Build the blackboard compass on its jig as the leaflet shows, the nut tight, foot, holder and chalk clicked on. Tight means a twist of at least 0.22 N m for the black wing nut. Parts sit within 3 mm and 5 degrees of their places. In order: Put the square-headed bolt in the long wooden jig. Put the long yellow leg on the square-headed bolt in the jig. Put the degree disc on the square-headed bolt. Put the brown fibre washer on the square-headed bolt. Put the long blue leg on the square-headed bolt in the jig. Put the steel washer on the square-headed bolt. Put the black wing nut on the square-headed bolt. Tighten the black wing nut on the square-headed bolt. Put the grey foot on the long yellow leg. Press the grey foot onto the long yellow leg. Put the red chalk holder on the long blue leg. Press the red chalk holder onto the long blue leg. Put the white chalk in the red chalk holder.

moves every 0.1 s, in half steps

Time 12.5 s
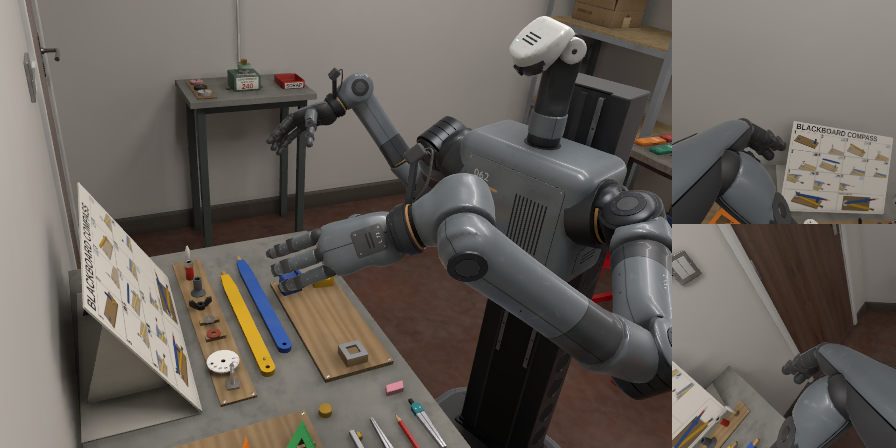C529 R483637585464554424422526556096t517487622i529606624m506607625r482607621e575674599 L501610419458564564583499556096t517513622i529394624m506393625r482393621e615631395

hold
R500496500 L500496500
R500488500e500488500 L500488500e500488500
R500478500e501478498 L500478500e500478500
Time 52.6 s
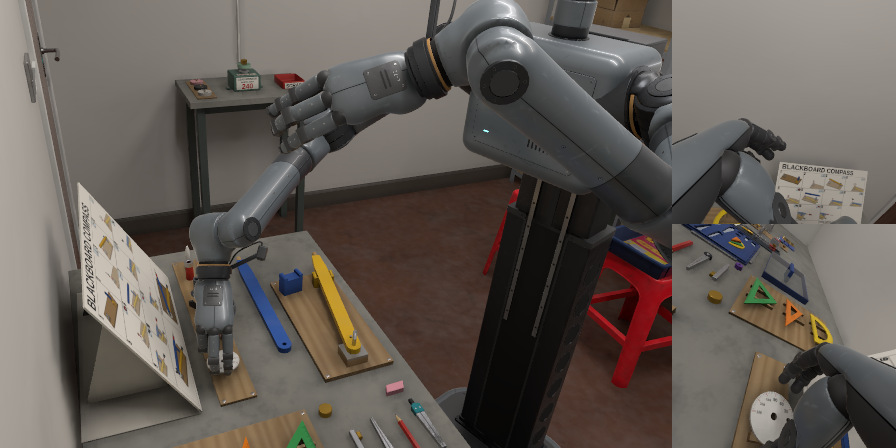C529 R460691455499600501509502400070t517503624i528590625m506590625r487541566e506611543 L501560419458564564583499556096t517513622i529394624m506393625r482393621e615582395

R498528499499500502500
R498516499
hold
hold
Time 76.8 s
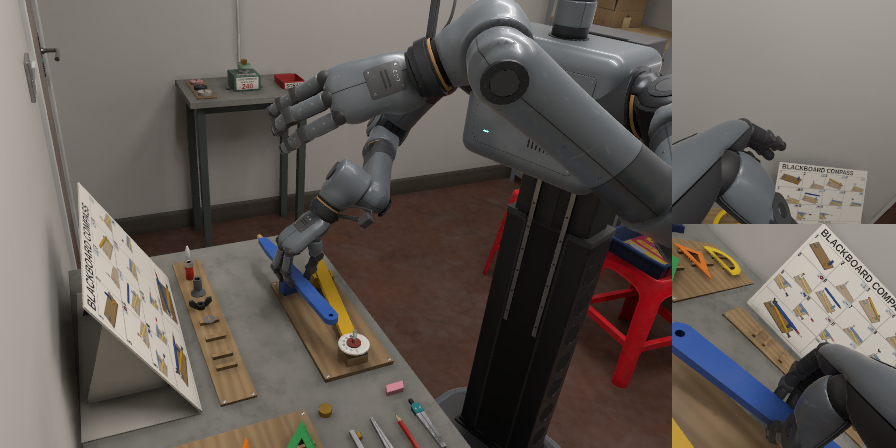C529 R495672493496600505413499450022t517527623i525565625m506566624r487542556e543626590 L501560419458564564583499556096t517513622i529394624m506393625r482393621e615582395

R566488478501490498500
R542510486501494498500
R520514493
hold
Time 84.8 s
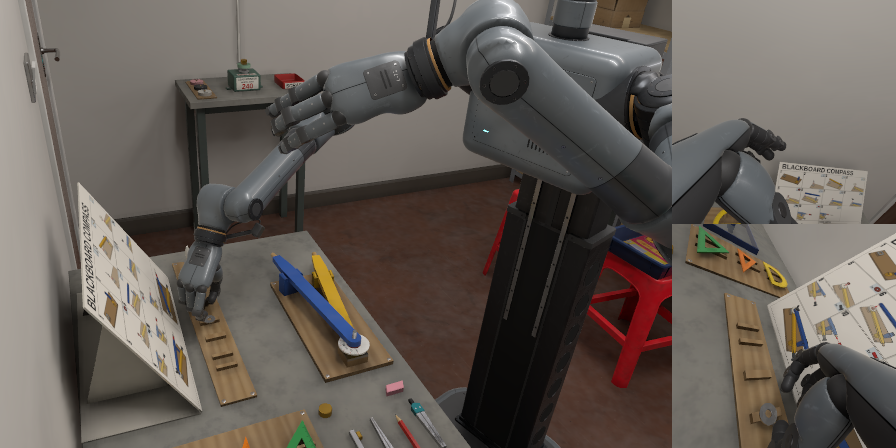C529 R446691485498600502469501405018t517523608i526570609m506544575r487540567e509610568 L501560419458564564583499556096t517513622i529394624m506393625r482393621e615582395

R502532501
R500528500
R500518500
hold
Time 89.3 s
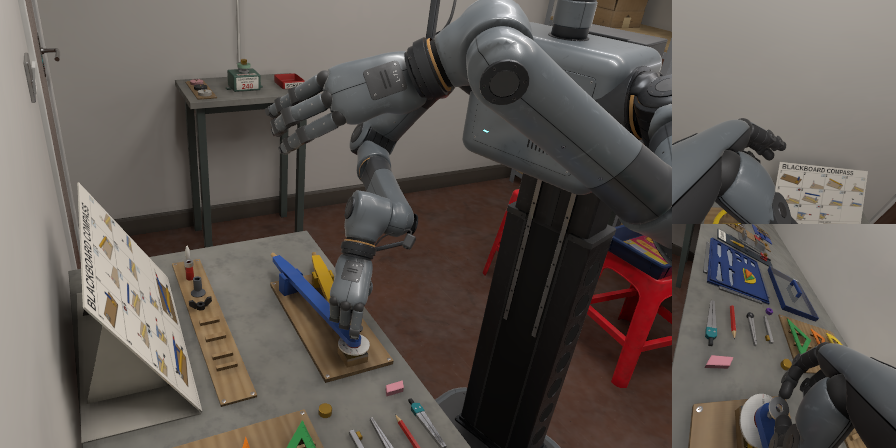C529 R520680462497600501473500404008t517529608i525561609m506544565r487542558e532629574 L501560419458564564583499556096t517513622i529394624m506393625r482393621e615582395

R496504500
R498508499
R500512500
R500512500
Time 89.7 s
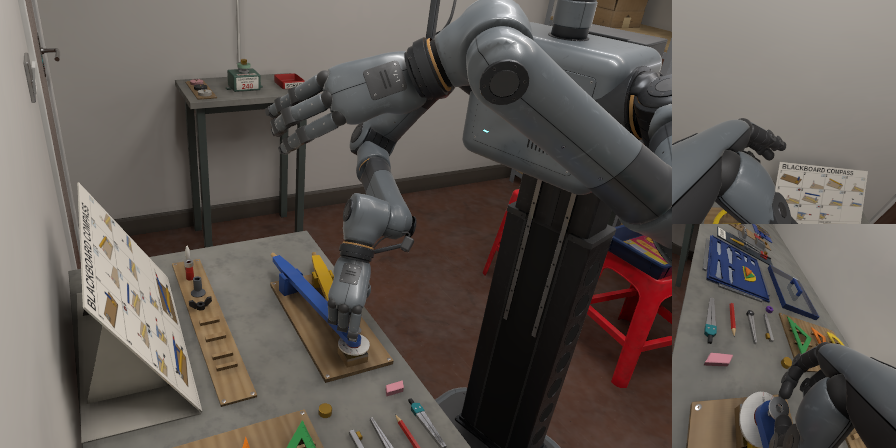C529 R519681462497600501473500404008t517529608i525561609m506544565r487542558e532629574 L501560419458564564583499556096t517513622i529394624m506393625r482393621e615582395

R502510501
R502510501
R500512500
R500510500
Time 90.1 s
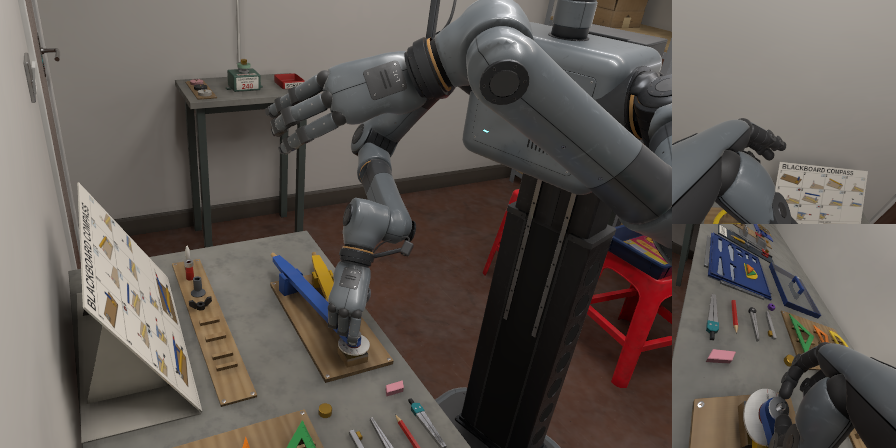C529 R519684462497600501473500404007t517529608i525561609m506544565r487542558e533630574 L501560419458564564583499556096t517513622i529394624m506393625r482393621e615582395

hold
hold
Rm500501500
Rt501501499i500498499
Rt500499500i500501500m500499500
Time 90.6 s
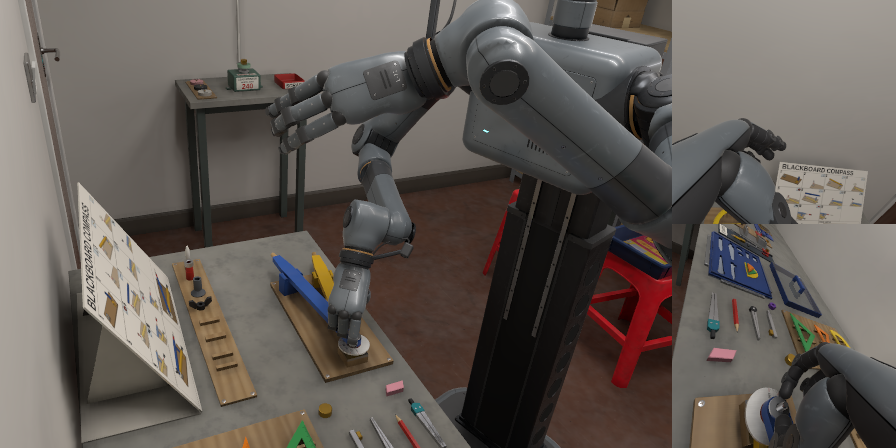C529 R519685462497600501473500404008t517529607i525561609m506545565r487542558e533630574 L501560419458564564583499556096t517513622i529394624m506393625r482393621e615582395

R500498500m500499500
R500494500t500498500i500502500
R500486500t500496500i500505500m500500502r500500501
R500480500t500495500i500507500m500500505r500499505
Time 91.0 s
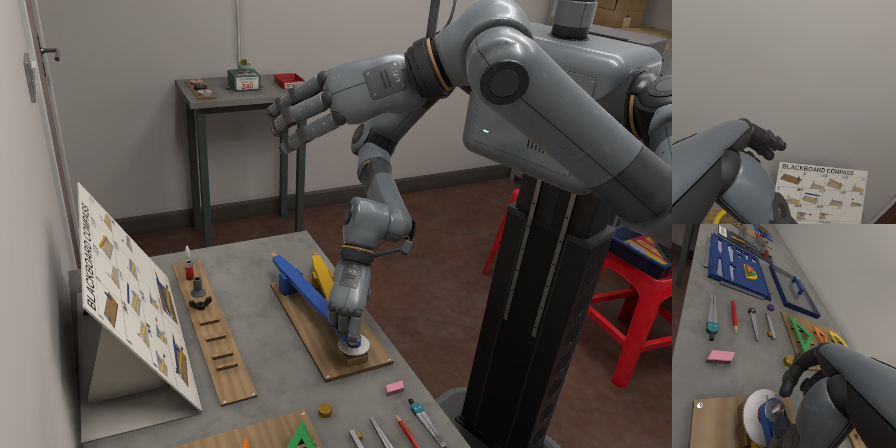C529 R519683462497600501473500404012t517525607i526565609m506544566r487542559e533630574 L501560419458564564583499556096t517513622i529394624m506393625r482393621e615582395

R500474500t500497500m500500506
R500474500m500500506r500499506
R502484501m500500505
Rr500500503
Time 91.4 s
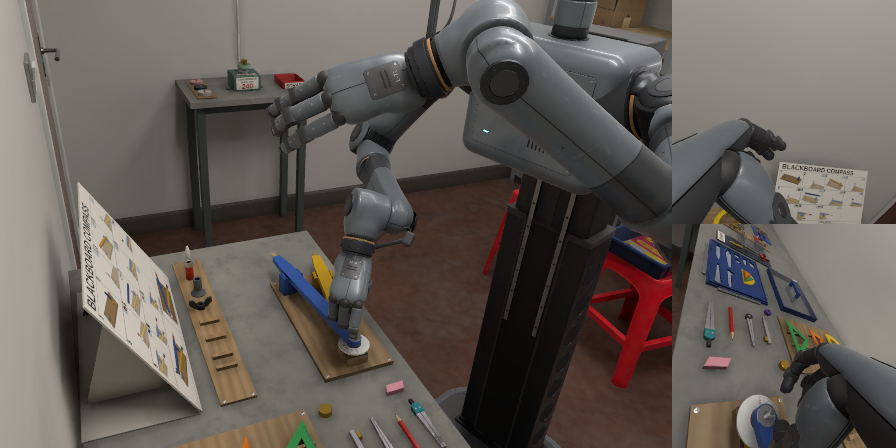C529 R519678462497600501473500404017t517523607i526569609m506543573r487540565e532629574 L501560419458564564583499556096t517513622i529394624m506393625r482393621e615582395

Rr500500502
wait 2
Rt500498504i500504506
Rt500489512i501515514
Rt500475515i502528515
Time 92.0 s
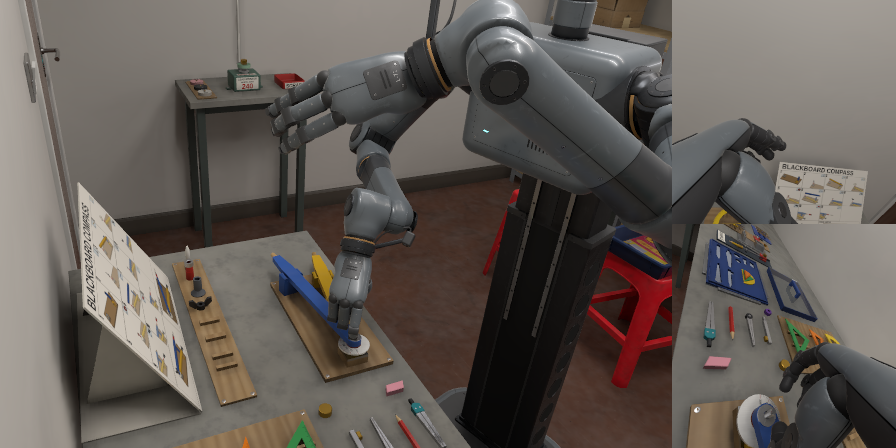C529 R519678462497600501473500404019t517522610i526572613m506543574r487540567e532629574 L501560419458564564583499556096t517513622i529394624m506393625r482393621e615582395

Rt500469510i502530507
hold
Rt501488499
Rt500495499
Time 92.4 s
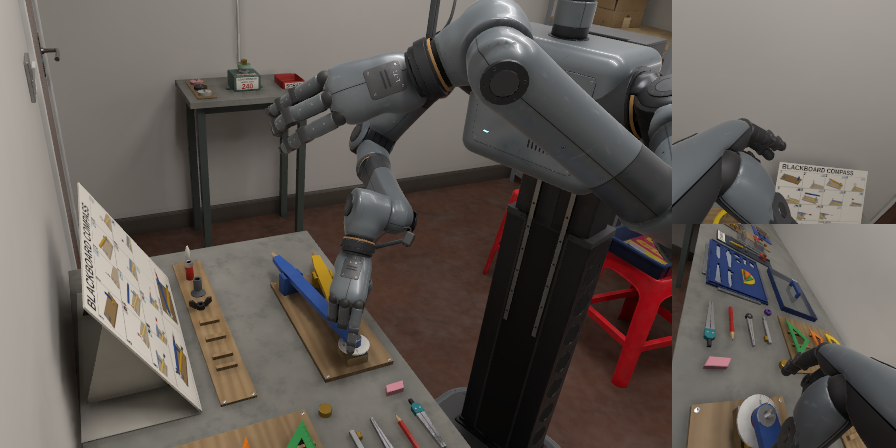C529 R519678462497600501473500404068t517489622i529605624m506543574r487540567e532629574 L501560419458564564583499556096t517513622i529394624m506393625r482393621e615582395

Rt500497499i500501500
hold
hold
hold
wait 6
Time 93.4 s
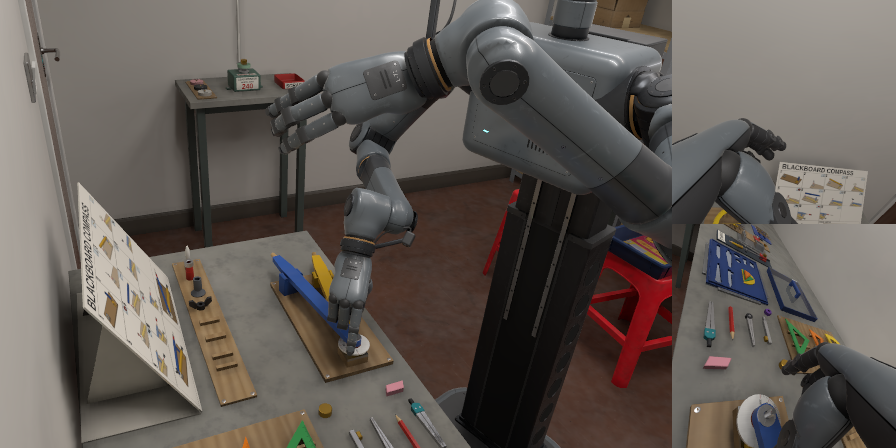C529 R519678462497600501473500404071t517487622i529605624m506543574r487540567e532629574 L501560419458564564583499556096t517513622i529394624m506393625r482393621e615582395

R474500512t500511502i500496501
R446500524500502500500t500517502i499490501e477474521
R420500536500506500500t500517501i499488501
R402500544501506498500t500513500i499488500
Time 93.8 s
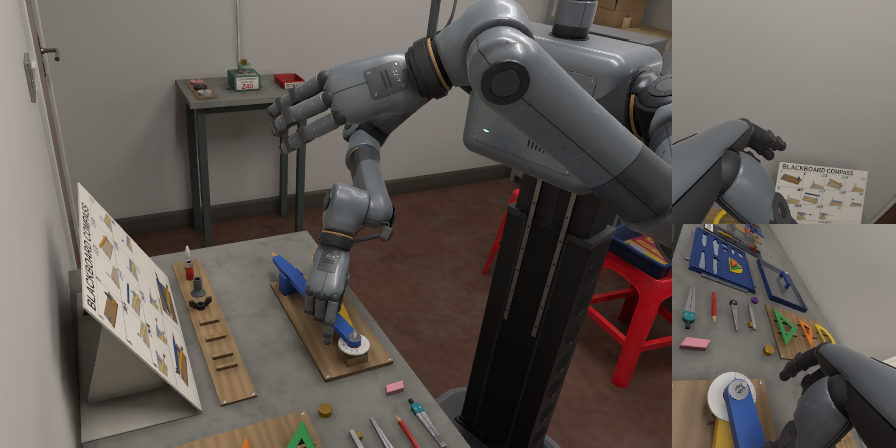C529 R506678468498600501470500405048t517504624i528594625m506543574r487540567e528624578 L501560419458564564583499556096t517513622i529394624m506393625r482393621e615582395

R393498549499506497500t500512500i499488500
R391498551498508499500t500514500i499488500
R389498550500508500500t500516500i499488500
R389498550502506501500i499488500
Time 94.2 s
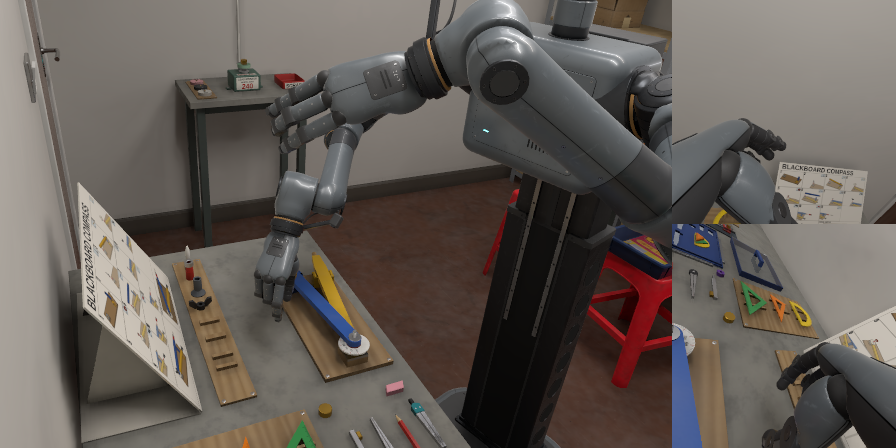C529 R481678478499600501465500406024t517520624i526579625m506543574r487540567e521615583 L501560419458564564583499556096t517513622i529394624m506393625r482393621e615582395

R389498550500506500500t500507500i499488500
R389500550500506500500t500497500i500498500
R389498550500506500500t500503499i499494499m500500498r500500498
R389498550500508500500t500501500i500496500m500500501r500499500
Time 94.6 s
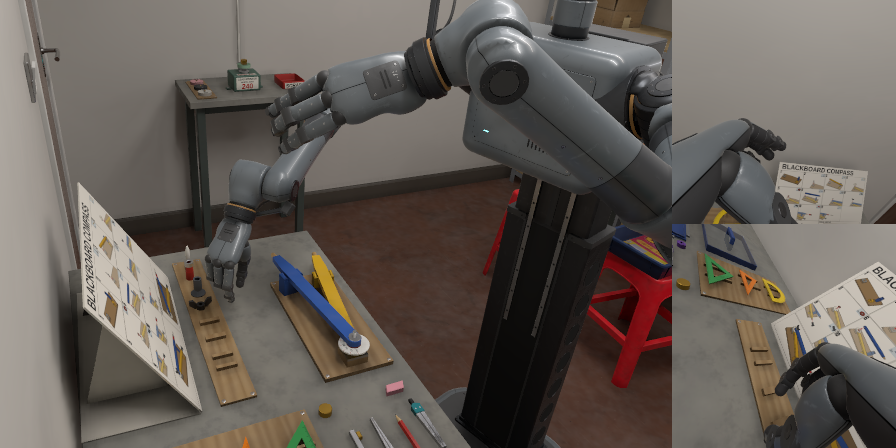C529 R457678490499600501461500408017t517524623i526570625m506543573r487540566e515607584 L501560419458564564583499556096t517513622i529394624m506393625r482393621e615582395

R396506548500508500500t500502500i499496500m500500501r500499500
R409516542500506500500r500500501
R441530527t500502500i500497500
R474540512t500501500i500499500
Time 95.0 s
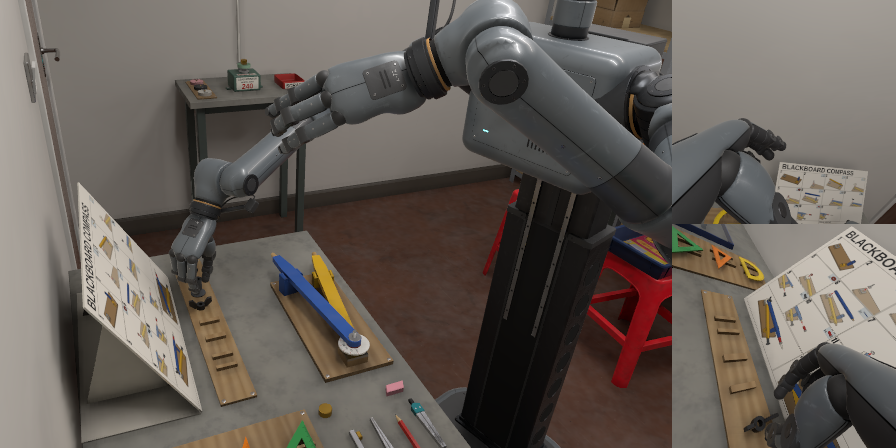C529 R440682497500600501458501409013t517525623i525567625m506543575r487540567e510605578 L501560419458564564583499556096t517513622i529394624m506393625r482393621e615582395

R494530504
Ri500501500
Ri500501500
hold
